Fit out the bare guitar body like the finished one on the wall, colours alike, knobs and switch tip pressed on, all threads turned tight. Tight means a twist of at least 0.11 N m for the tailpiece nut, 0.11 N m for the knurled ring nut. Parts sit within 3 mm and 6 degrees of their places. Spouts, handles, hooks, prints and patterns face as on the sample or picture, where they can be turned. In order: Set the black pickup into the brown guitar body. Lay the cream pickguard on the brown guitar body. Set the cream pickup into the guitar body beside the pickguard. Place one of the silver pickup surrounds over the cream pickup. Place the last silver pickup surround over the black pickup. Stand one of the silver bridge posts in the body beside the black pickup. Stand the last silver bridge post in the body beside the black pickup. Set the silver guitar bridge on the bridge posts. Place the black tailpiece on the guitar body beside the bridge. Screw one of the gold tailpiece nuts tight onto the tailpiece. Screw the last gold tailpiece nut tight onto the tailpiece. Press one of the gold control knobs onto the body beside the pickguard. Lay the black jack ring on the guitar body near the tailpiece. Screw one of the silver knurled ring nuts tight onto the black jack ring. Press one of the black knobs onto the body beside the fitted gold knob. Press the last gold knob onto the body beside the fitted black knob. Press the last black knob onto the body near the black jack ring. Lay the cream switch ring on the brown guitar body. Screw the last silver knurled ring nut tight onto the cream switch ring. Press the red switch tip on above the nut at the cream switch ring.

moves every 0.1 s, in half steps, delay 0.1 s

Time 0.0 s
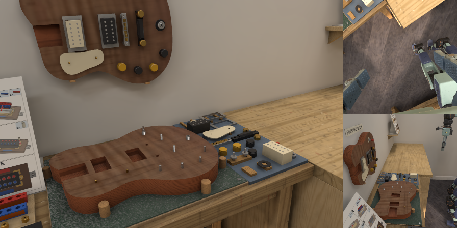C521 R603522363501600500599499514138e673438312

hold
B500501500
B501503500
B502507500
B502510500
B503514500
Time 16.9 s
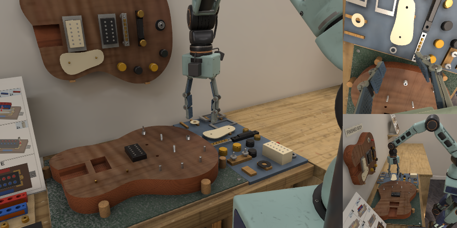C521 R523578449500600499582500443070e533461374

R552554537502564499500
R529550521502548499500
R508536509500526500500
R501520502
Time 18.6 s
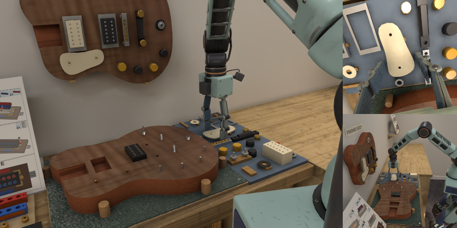C521 R533595456501600500552500415070e532473385

hold
hold
hold
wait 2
R500486500
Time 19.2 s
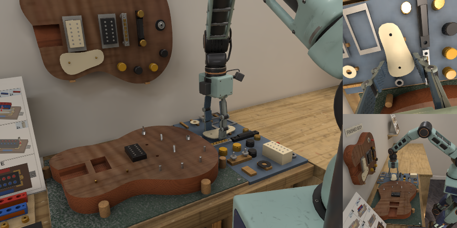C521 R533595456501600500552500415060e532473385

R499470498
R490446490
R478430479
R459434458
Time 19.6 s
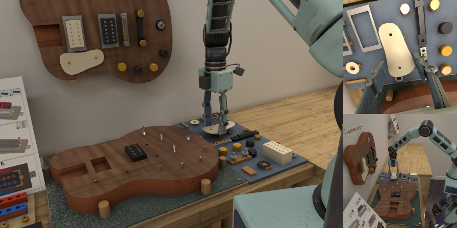C521 R532589455500600500552500415060e532469382

R441454441
R430474432
R427488428
R429496427
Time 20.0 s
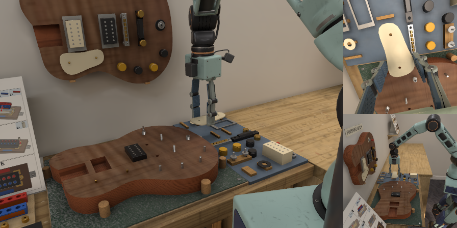C521 R520578444501600500552500415060e529460370

R426498427e474484450
R426500427
R426500427
R430500429
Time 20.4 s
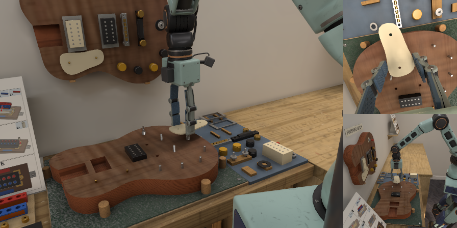C521 R504577428501600500552500415060e524456359

R427500428
R426500427
R425500425
R425500425
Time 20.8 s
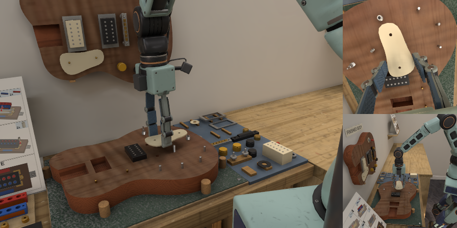C521 R488577412501600500552500415060e520454349

R426502427
R427504428
R427506428498500501500
R431510431
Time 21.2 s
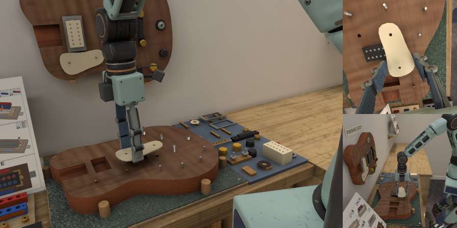C521 R472578396501600500552500415060e515454341

R439516438
R461522461
R480522482
R494514494
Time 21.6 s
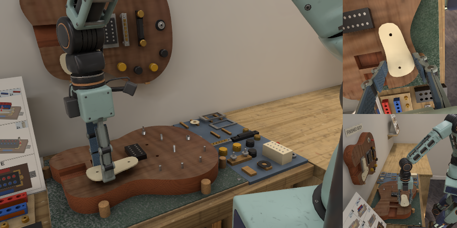C521 R459581383501600500552500415060e510457336

hold
hold
hold
R501502502
R501506502
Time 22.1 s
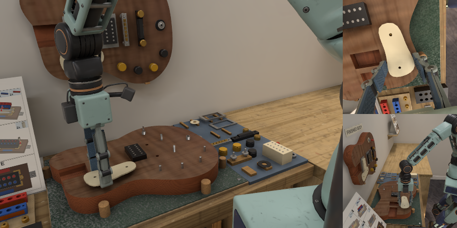C521 R458583382500600500552500415060e509457336

R500508500
R500508500
R500508500
R500508500
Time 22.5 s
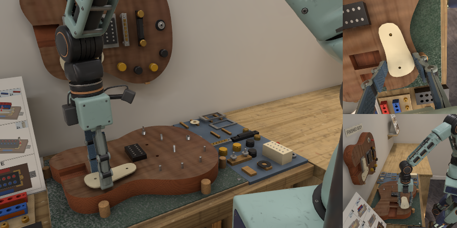C521 R458584382500600500552500415060e508458337

R500506500
hold
hold
R500500500500500500512
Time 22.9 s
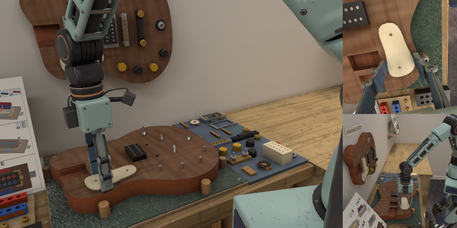C521 R458585382500600500552500415060e508459337

hold
hold
hold
hold
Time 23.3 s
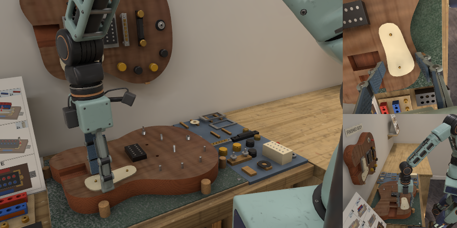C521 R458585382500600500552500415072e508459337

R500488500500498500500
R503478501500496500476
R512478504500484500500
R523484509500472500500
